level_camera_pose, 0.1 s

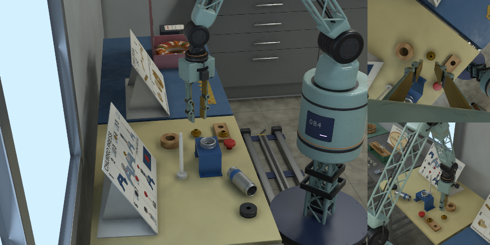R 37 1039 1858, 1 100 -3, 84 1 54, 44. Base. Camera 1993, -1 50 87, 100 2 0
R509760714501600497584501554044 B500500500

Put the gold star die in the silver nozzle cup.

R508767719500600499587500550044
